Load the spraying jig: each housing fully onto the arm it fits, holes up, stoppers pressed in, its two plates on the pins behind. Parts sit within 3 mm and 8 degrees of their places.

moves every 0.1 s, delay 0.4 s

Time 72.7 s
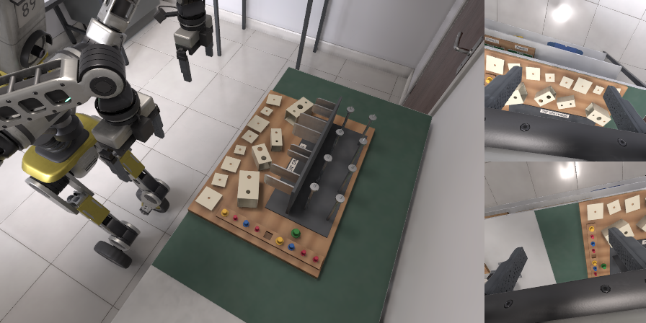C557 R449630339500600500544500590110e380591324 L470643425500600500544500590110e432596485

hold
B504500496
B515500486
B531499473
B545498462
R502502497 L503501497 B554498454
B558498449
B558497448
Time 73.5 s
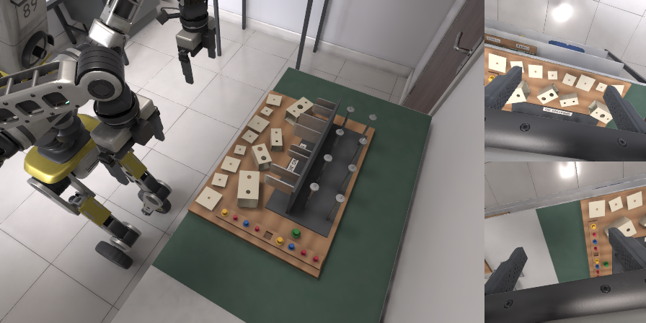C557 R451630333500600500547500588110e382591320 L476643418500600500548500588110e440596479

B554497452
L499500499 B546498459
B534499470
B519500483
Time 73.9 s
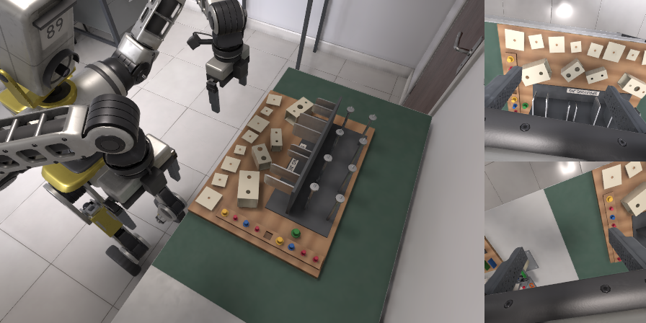C557 R461630307500600500560500580110e390591305 L498643387500600500560500580110e471596453

R499499502 L499499503
hold
hold
hold
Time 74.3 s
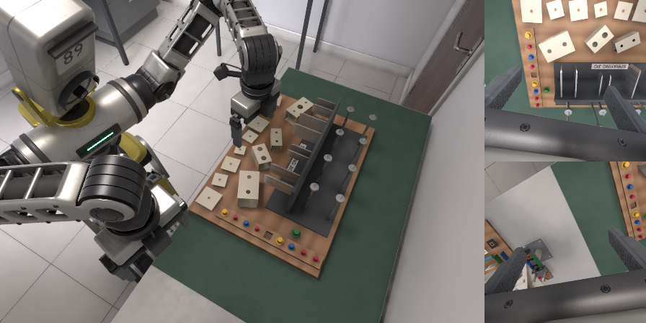C557 R465631289500600500567500574110e394591294 L509643365500600501567500574110e489596434

hold
hold
L499500501
hold
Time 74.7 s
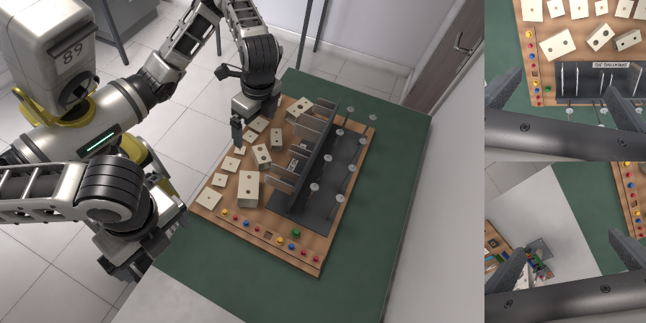C557 R464630290500600500567500574110e394591295 L508643366500600500567500574110e488596435

L500500500
hold
R493500495 L502505505500502500460
R477500484 L505516516499508499460
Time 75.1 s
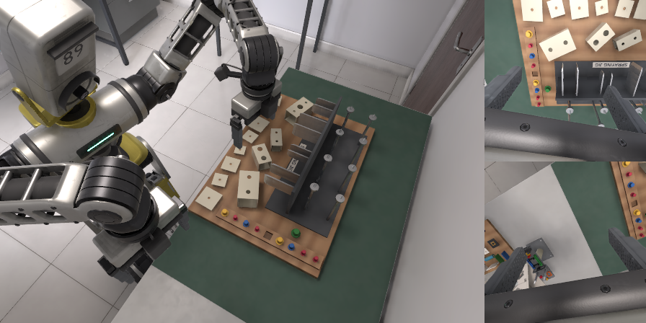C557 R464631290500600500567500574110e394591295 L508643366500600500567500574110e488596435

R463500475 L509525527497512499460
R455500471 L511531534497515499478
R454500469 L513534536497517499500
R455500468 L514536536497517498500
R459499472 L515536536497517498500
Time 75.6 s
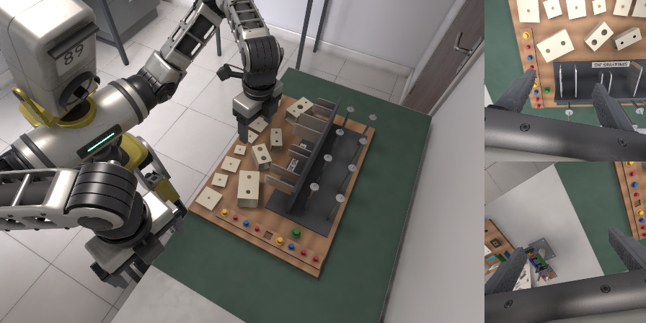C557 R458631285500600500567500574110e385591290 L510648371501600499573500569055e490602443

R466499477 L516536535497517499500
R477500484e482510490 L518537534497517499500
R490501493 L519538533497517498500
L519538531497517498500e493580508
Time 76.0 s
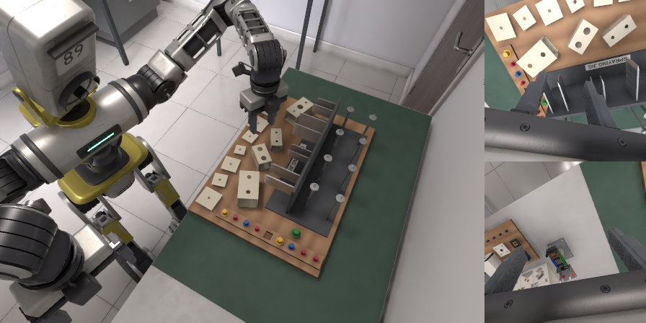C557 R438631272501600500567500574110e367594282 L515662386502600493587502549048e493623460

L519540530498517499500e488565503
R500500500 L517540528498516499500e483544505
L514538523498515498500e482525508
L510533517499511498500e484510510
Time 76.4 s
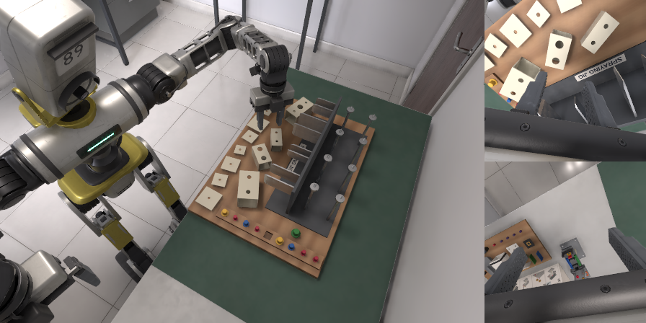C557 R430631267500600500567500574110e362596279 L523678400501599487597502524048e492656467

L506525509500506499500e490502508
L503516504e495501504
L501507501e498501501
L500502500500500500500
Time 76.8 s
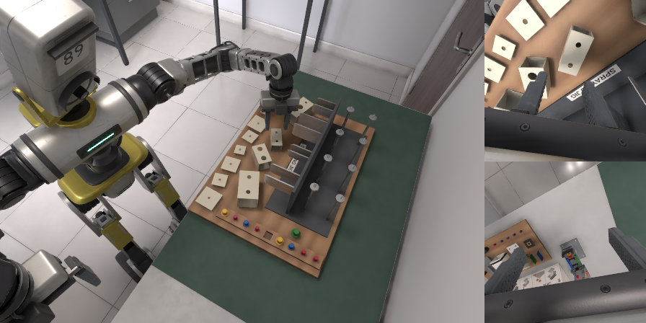C557 R430631267500600500567500574110e362596279 L530695411500598483600501501048e485670470

hold
hold
L500512500
L499524500
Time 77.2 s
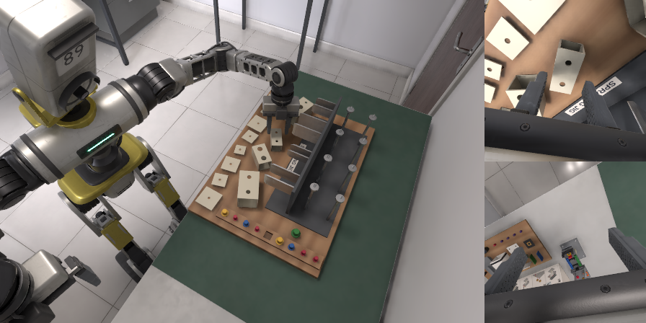C557 R430630267500600500567500574110e362596279 L531701412499599483600500498048e483670471

R500500500 L499527500
L500520500
L500511500
hold
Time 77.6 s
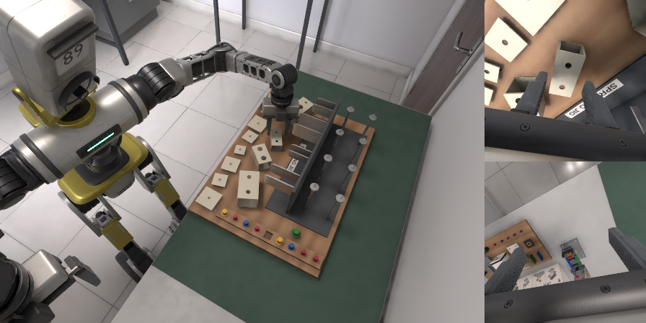C557 R430631267500600500567500574110e362596279 L531706412499598483600500498048e482672471

hold
hold
L500500500500500500482
hold
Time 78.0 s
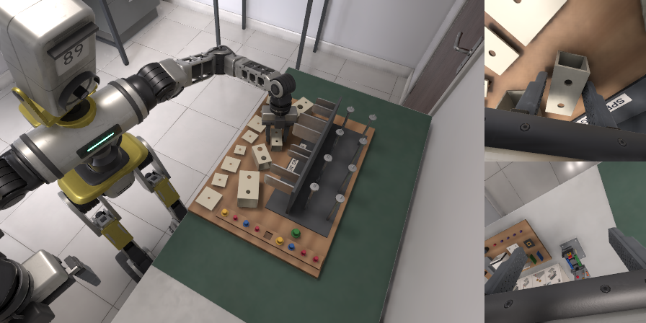C557 R430631267500600500567500574110e362596279 L530712412499598483600500498048e481674471

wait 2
L500496500
L500488500500500500493
L499482496500495499504
L497479491500486500500
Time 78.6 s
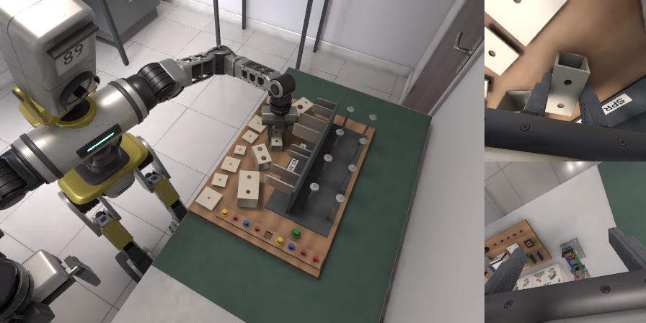C557 R430631267500600500567500574110e362596279 L530712412499598483600500497036e481674471

L496478487500477500500
L496476485500471500500
L495476484500468500500
L495476484499467500500e511478498
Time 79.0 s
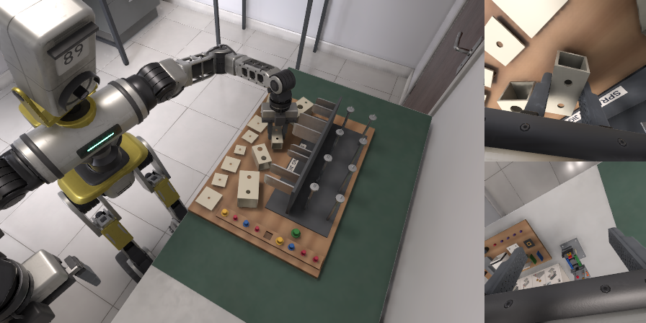C557 R430631267500600500567500574110e362596279 L530705410501599483600500507035e482672471

L494478483499467500500
L494480481500467501500
L494485480500470501500
L494491481499474500500
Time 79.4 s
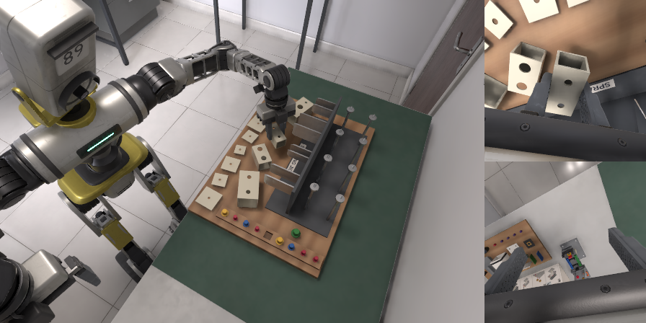C557 R430631267500600500567500574110e362596279 L528695404509598485586499550035e487665470

L497497483499481500500
L502499485499490500500
L504500488500496500500
hold
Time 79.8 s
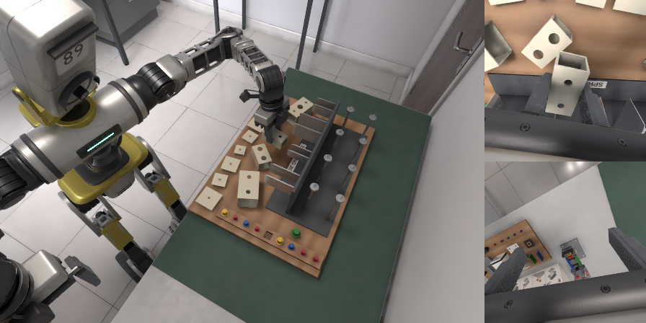C557 R430631267500600500567500574110e362596279 L525688396515598491556499583035e493650467

hold
L500500501499500500500
hold
hold
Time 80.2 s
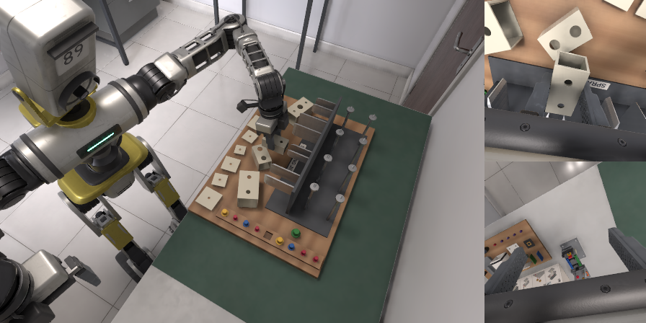C557 R430631267500600500567500574110e362596279 L526688391515598492548499588035e495640463

L503499498
L506499496
L510500494
L514500492
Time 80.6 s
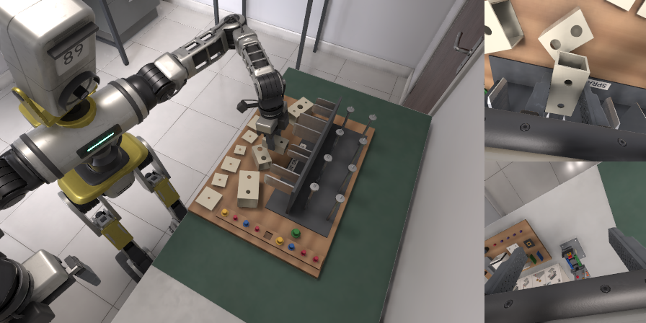C557 R430631267500600500567500574110e362596279 L526688391515598491548500588035e495641464

L518500490
L521500488500500500500
L523500487
L522499488
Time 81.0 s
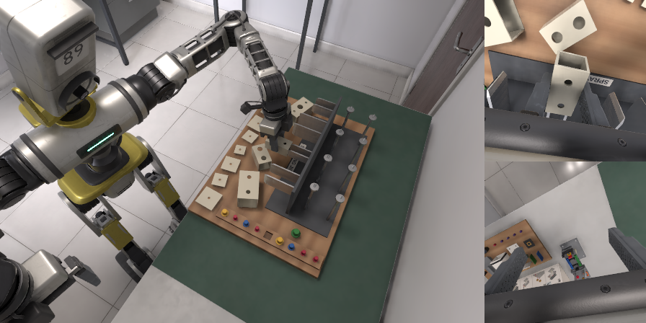C557 R430631267500600500567500574110e362596279 L530688389515598492548500588035e496635461

L518499490
L514499493
L508499496
hold
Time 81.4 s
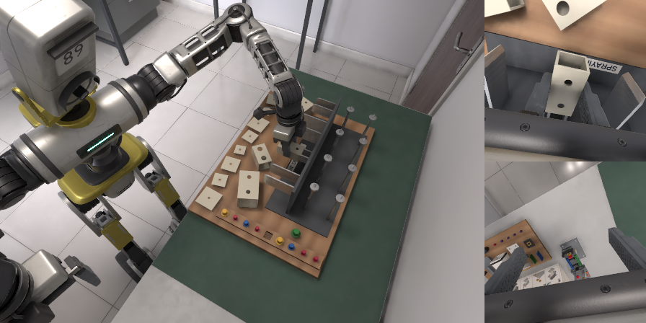C557 R430631267500600500567500574110e362596279 L539688383515599492548500588035e500626452

hold
hold
L500500500500500500500
hold
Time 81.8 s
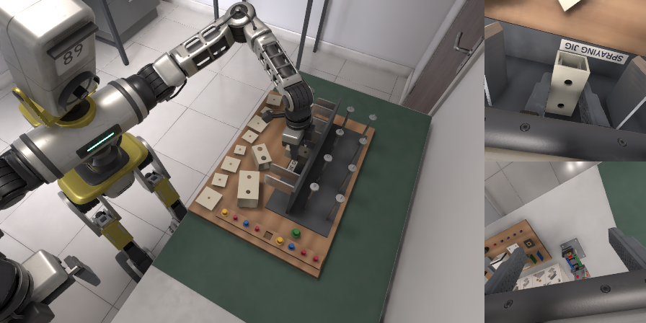C557 R430630267500600500567500574110e362596279 L543688381515599492548500588035e501624449

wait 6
L500500500500500500538
hold
hold
L500499500
hold
hold
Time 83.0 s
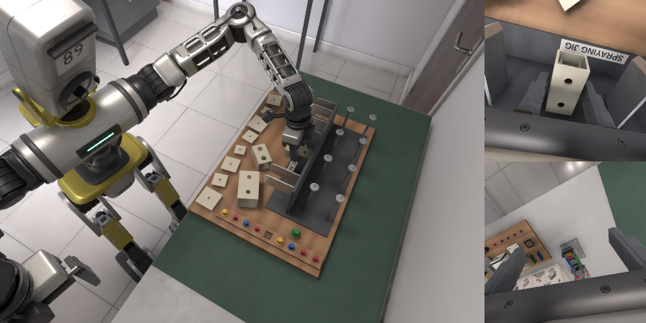C557 R430631267500600500567500574110e362596279 L543688381515599492548500588073e501624449

L499498501
L499490501
L496482502499502499500
L482478506497511498500
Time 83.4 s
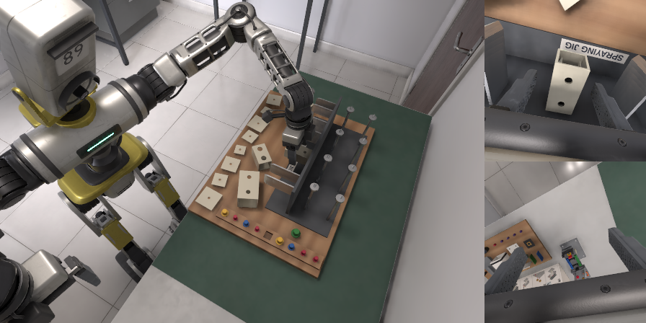C557 R430631267500600500567500574110e362596279 L543688381515599492548500588073e501624449

L466480510494521497500
L453483508492528496500
L446487500491532495500
L444494489491533495500
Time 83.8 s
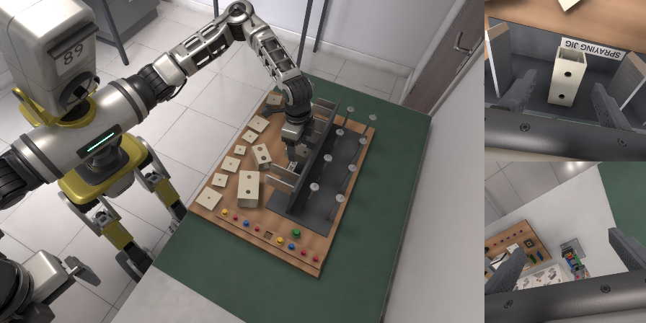C557 R430631267500600500567500574110e362596279 L539681383515598489554501584073e499625453

L446504480491534495500
L458520473490534495500
L473532469490532495500
L488537472492528496500
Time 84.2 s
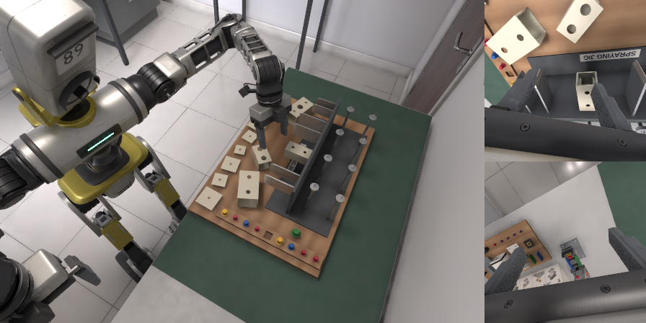C557 R430630267500600500567500574110e362596279 L518676383513594470585505552073e493645466

L498535478494523497500
L502529487496515498500
L502522493497507499500
L501512497
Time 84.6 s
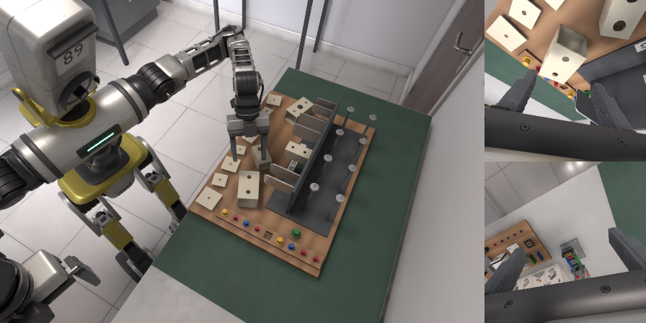C557 R430630267500600500567500574110e362596279 L505687371502589454600502507073e493650467

L501504499500501500500
hold
hold
L500518500
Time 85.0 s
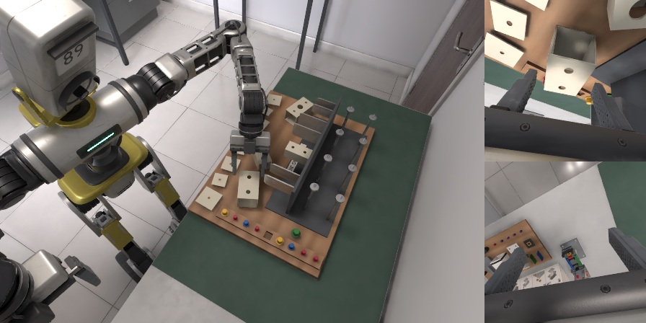C557 R430631267500600500567500574110e362596279 L505696367497586450600500493073e494646466

L501534500e504496496
L501533500e505495493
L501522500
L500510500
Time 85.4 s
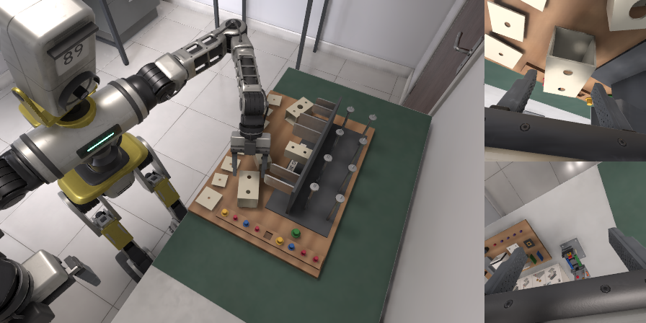C557 R430630267500600500567500574110e362596279 L505699367496587450600500492073e494645465

L500503500
hold
hold
L500500500500500500482
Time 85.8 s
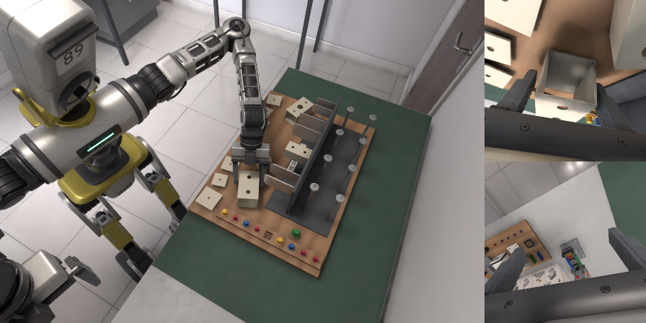C557 R430631267500600500567500574110e362596279 L506709367496587450600500492073e496643463

hold
hold
hold
L500499500
L500492500500500500492
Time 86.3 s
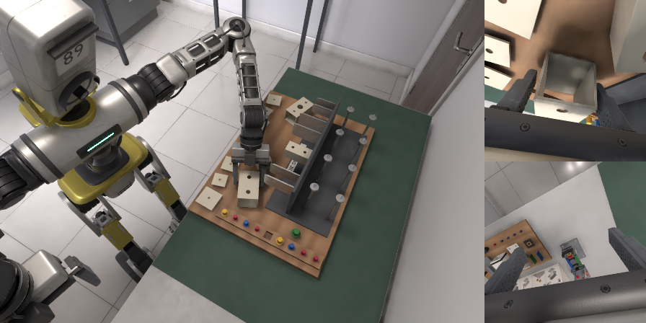C557 R430631267500600500567500574110e362596279 L506710367496587450600500492061e496643463

L499483500
L493471505500498500500
L488462512500495500500
L491461524499485500500e474562516
L499467536500474500500
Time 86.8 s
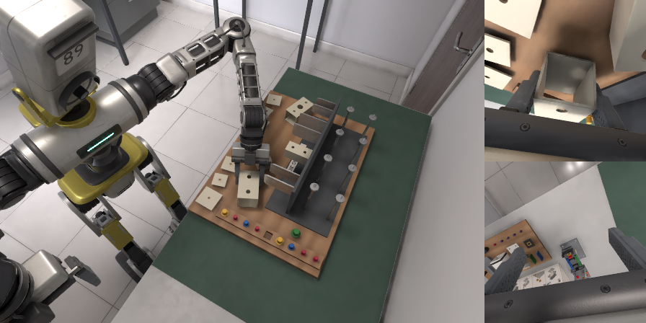C557 R430631267500600500567500574110e362596279 L506707367496587450600500492062e495644464

L510481547500468501500
L519493552500467500500e460545509
L524500555501467500500e461533508
L526501554501467500500e466524505
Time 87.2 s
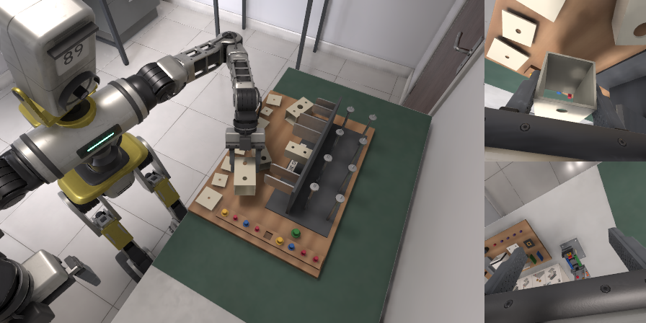C557 R430630267500600500567500574110e362596279 L502692374504586450600500508062e485668471

L528501552500468501500e473517503
L529501550500469501500
L526500543501473500500
L523500535501478499500e492497505
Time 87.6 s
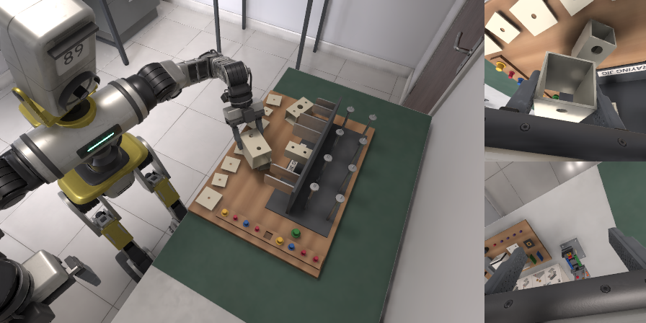C557 R430630267500600500567500574110e362596279 L510689396527586457585500553062e469684473

L520500523500486499500e495489509
L516499513500493500500e500491506
L509499506e501495503
Le500499501
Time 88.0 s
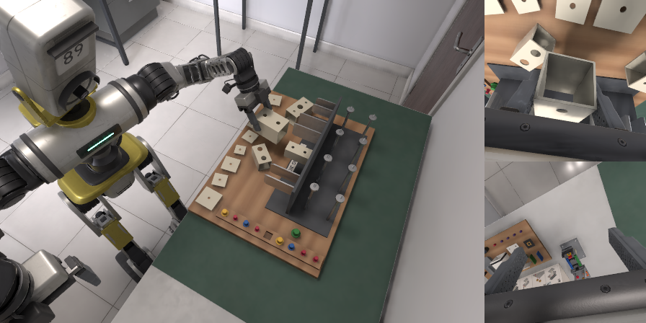C557 R430631267500600500567500574110e362596279 L522689415541587472556500583062e463686475

hold
hold
L503500498
L506500496501501499500
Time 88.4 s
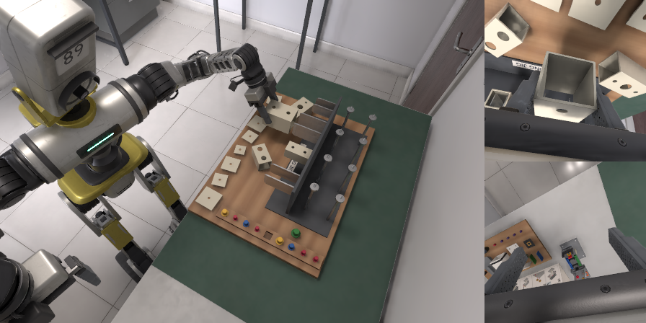C557 R430631267500600500567500574110e362596279 L527689421544587476548500588062e463683476

L510499494
L514499492
L518499490
L521499489
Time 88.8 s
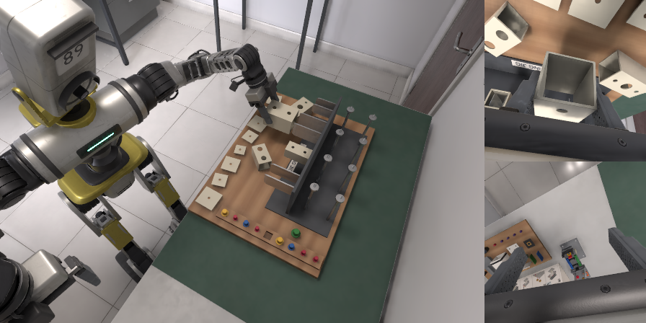C557 R430630267500600500567500574110e362596279 L528689420544587476548500588062e464683476

L522499488
L522499488
L522499488
L522500488
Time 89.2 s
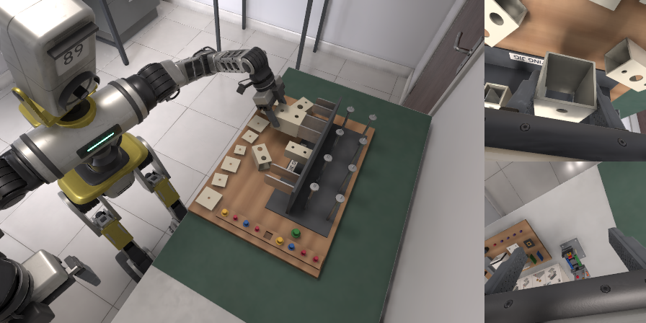C557 R430631267500600500567500574110e362596279 L536689416544587477548499587062e471678475

L518500490
L514499493
L507499496
hold
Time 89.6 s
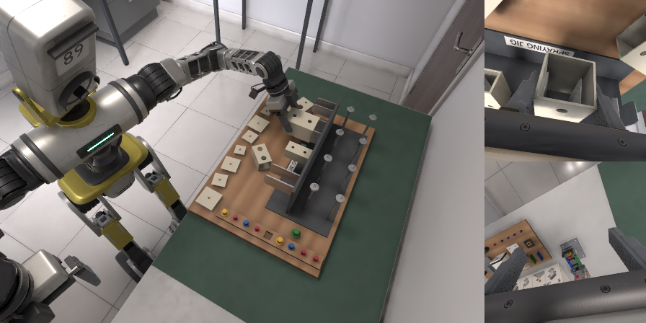C557 R430631267500600500567500574110e362596279 L545689410544587476548499587062e479671474

hold
L500500500
hold
hold
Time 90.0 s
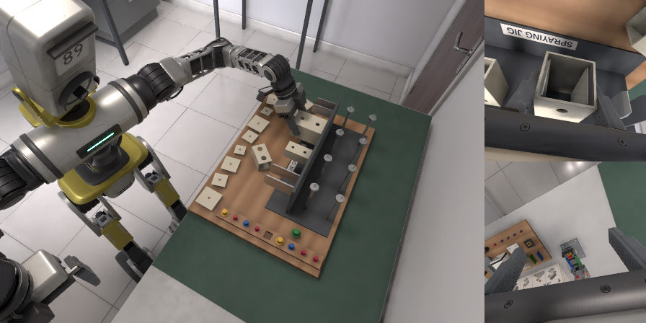C557 R430630267500600500567500574110e362596279 L549689409544587476548499588062e482668473

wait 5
L500500500500500500511
hold
hold
L500500500
hold
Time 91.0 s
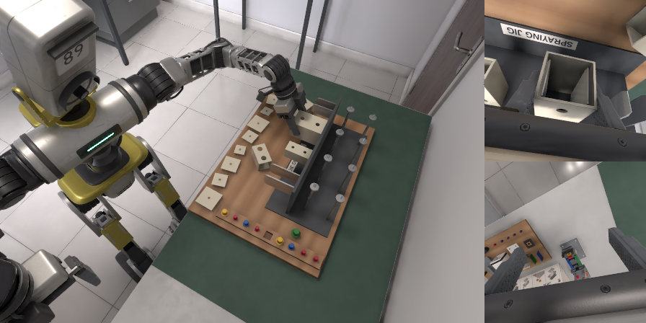C557 R430631267500600500567500574110e362596279 L549689408544587476548499588067e481668473

L500494500
L499485500
L496473504500494502500
L490463508499486504500
L487460520499478507500
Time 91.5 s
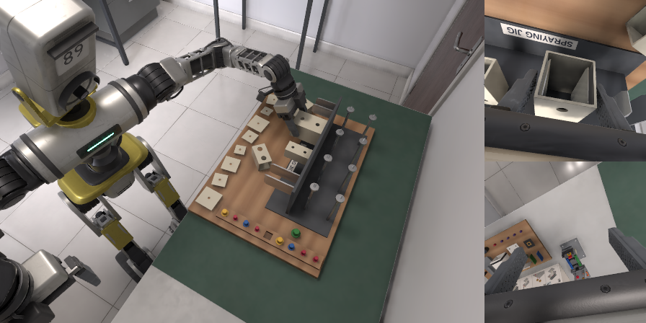C557 R430631267500600500567500574110e362596279 L549688408544587476548499588073e482668473

L488461535499473509500
L494472545499471509500
L501487550499472508500
L506502551499473508500e494500505
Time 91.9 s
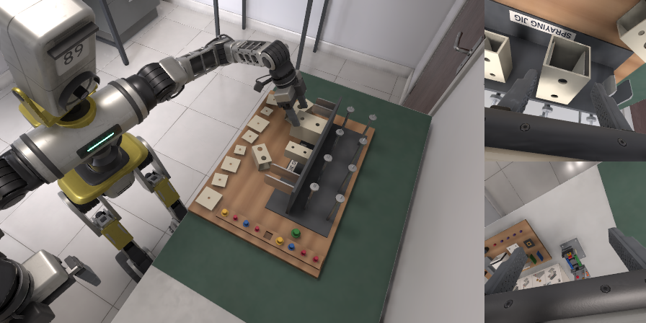C557 R430631267500600500567500574110e362596279 L545674413543589484531502595073e485663471

L509521548499472509500e490503507
L511537538500470510500
L511549520500470509500
L510553505500472508500
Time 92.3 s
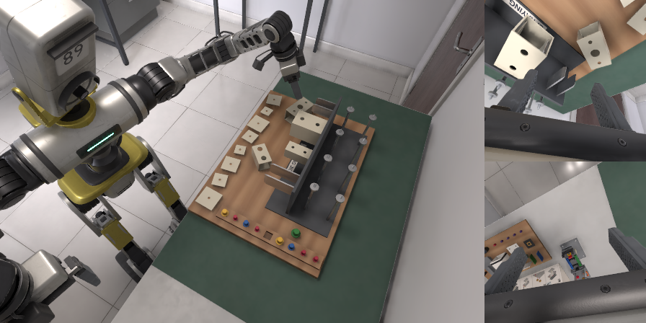C557 R430631267500600500567500574110e362597279 L545667433535593498490506599073e485662472

L508548498499475507500
L505538497499481505500
L503528497500489503500
L502518498500496501500
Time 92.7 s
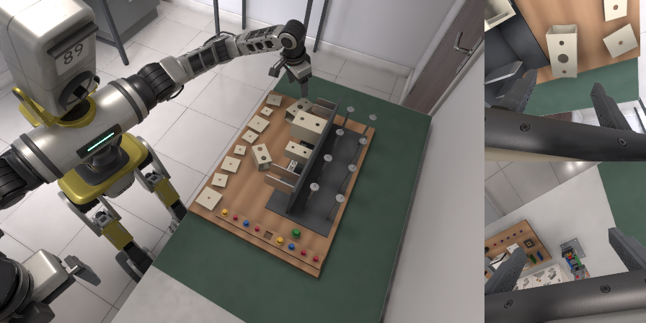C557 R430631267500600500567500574110e362596279 L549686443520597510448502585073e483663473

L501509499499499500500
hold
hold
hold
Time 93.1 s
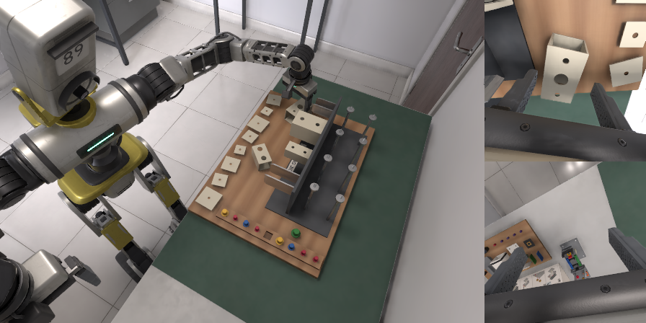C557 R430631267500600500567500574110e362596279 L551699442513598512433499574073e485662472

hold
L498499496
L496499492
L497500494
L499500498
